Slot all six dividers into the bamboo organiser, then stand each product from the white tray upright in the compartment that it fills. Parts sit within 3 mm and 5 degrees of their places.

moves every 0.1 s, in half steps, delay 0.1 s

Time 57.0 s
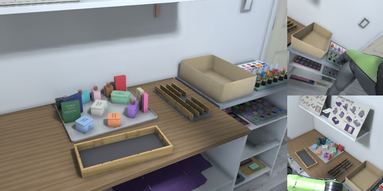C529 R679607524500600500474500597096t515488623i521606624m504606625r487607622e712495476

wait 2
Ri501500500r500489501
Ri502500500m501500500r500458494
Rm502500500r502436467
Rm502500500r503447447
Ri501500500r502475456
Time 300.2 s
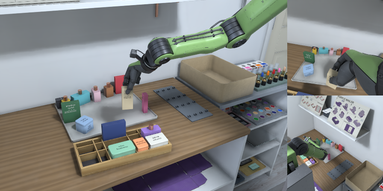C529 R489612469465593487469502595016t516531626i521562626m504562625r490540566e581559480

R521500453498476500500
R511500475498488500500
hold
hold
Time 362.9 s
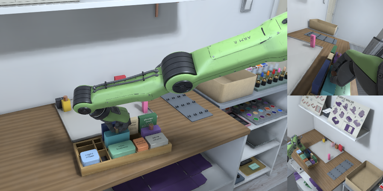C529 R480639444493596528593496537011t515534625i523560626m507559625r490543556e527569411

hold
hold
R500502498
R500512498e500512500
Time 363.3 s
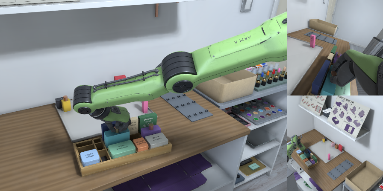C529 R480639444493596528593496537011t515534625i523560626m507559625r490543556e527568411

R500524500e500526500
R500530500e498534500
R498524500e500526500
hold
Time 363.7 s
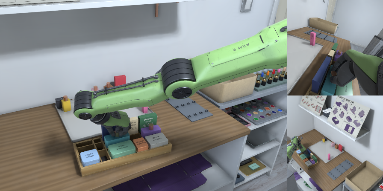C529 R480644444493596528593496537011t515534625i523560626m507559625r490543556e527573411

hold
hold
hold
Rt502515495i499490496
R500500500t501507498i499495498m500497499
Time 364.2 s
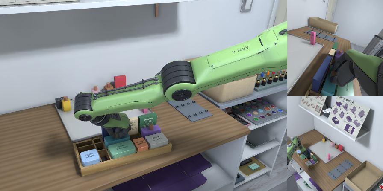C529 R480645444493596528593496537011t515534625i523560626m507559625r490543556e527575411

Rt500499500i499500500m500501500
Rt500498500i499502500m500502500
Rt500497500i500503500m500503500
Rt500496500i500504500m500504500
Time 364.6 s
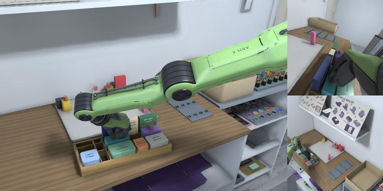C529 R480645444493596528593496537014t515532625i523562626m507560625r490543556e527575411

Rt500495500i500505500m500505500r500499503
Ri500503500r500498506
Rt500498500r500497507
Rr500498506
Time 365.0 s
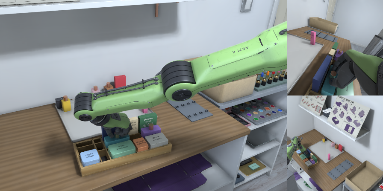C529 R480645444493596528593496537024t515527625i523567626m507565625r490542558e527575411

Ri500499500r500500505
hold
Rt500501500
Rr500500501
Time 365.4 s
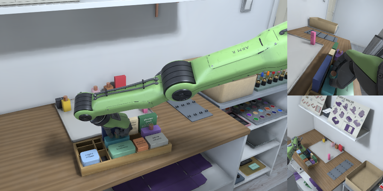C529 R480645444493596528593496537025t515527625i523566626m507566625r490540565e527575411

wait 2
R500494498
R500480498e500480500
R502464500e500462500
R502452502e498450500
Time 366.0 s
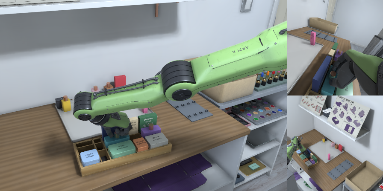C529 R480643444493596528593496537023t515528625i523566626m507566625r490540566e527574411

R502450500e500452500
R502456500e500454498
R500470500e500462498
R500486500
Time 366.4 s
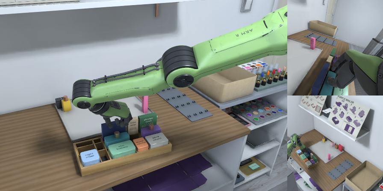C529 R480633444493596528593496537023t515528625i523566626m507566625r490540566e527563411

hold
hold
hold
hold
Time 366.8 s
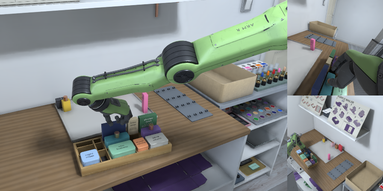C529 R480631444493596528593496537023t515528625i523566626m507566625r490540566e527561411

hold
B505500496
B513500489
B522500480
B530499472
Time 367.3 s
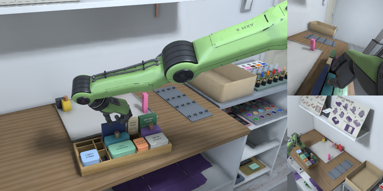C529 R479631445493596528593496536023t515528625i523566626m507566625r490540566e526561411

R498502498 B539499464
B546498458
B552498453
R498502500 B558497448
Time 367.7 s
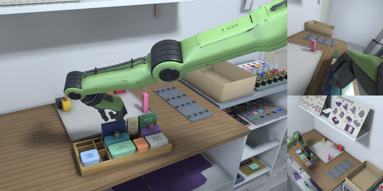C529 R474631452496596529596496527023t515528625i523566626m507566625r490540566e517561414

B563497444
B567496440
R500500500 B570496438
R500500502 B572496436
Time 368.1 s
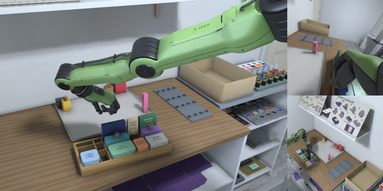C529 R467631463501596529599496511023t515528625i523566626m507566625r490540566e503561419

B572496436
B572495435
B570495437
B567496441
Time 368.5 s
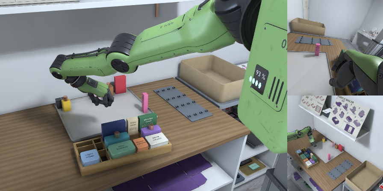C529 R462631478507596529600496491023t515528625i523566626m507566625r490540566e489561428

B564496445
B559497448
B554497453
B547498459
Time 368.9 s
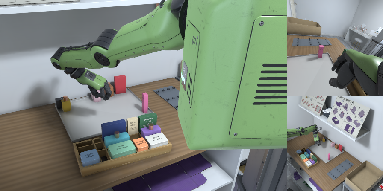C529 R459631493511596527597496474023t515528625i523566626m507566625r490540566e477561438

R502498500 B540498464
B532498472
R502498498 B524499479
B515499489
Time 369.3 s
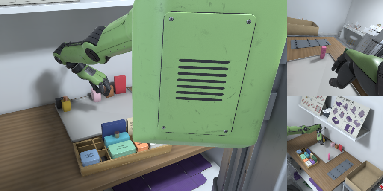C529 R459631502514596526593496464023t515528625i523566626m507566625r490540566e470561446

R499498496 B507499495
hold
hold
hold
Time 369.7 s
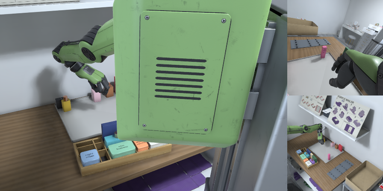C529 R457631503515596525592496462023t515528625i523566626m507566625r490540566e468561447

hold
hold
hold
hold
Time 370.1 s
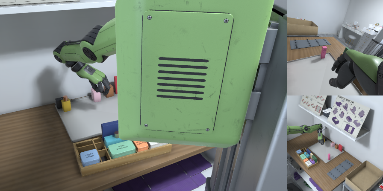C529 R458631503515596525592496462023t515528625i523566626m507566625r490540566e468562447

R500498512498492502500t500497500i500503500m500503501 B500500500
R497496527497480507500m500503501
R496494544494468509500m500503500
R494492554494458509500
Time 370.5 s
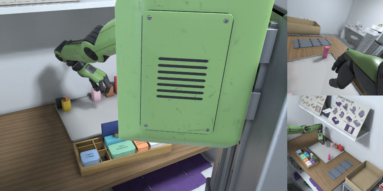C529 R457631506511596525595497468027t515526625i523568626m507568626r490540566e470562448

R490490561494448509500
R488492562493444507500
R484492556495444507500
R484492552497446505500
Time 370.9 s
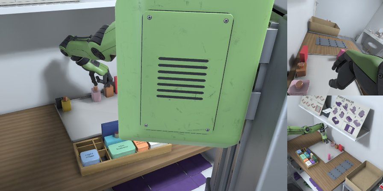C529 R455629518497598521600503503029t515525625i523569626m507569625r490540566e474562451

R481492551498444502500
R481492549500444500500
R478492545500444498500
R476492541502444498500
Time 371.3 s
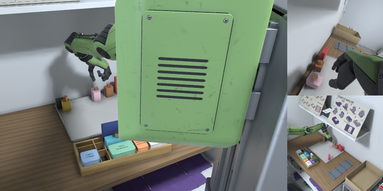C529 R451628528488598516591505542029t515525625i523569626m507569625r490540566e478562453

R477492537501448496500
R480492534503452495500
R485492525503464495500
R491496516502476498500
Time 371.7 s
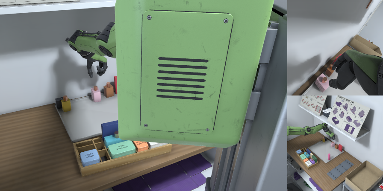C529 R446626536486598511568502573029t515525625i523569626m507569625r490540566e479560454

R495498507502488498500
hold
R500500498500500500500
hold
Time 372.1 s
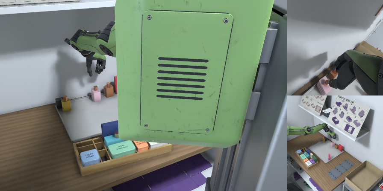C529 R445625539486599511559500581029t515525625i523569626m507569625r490540566e480560454

hold
R500502500
R500510500e500510500
R500524500e500526500
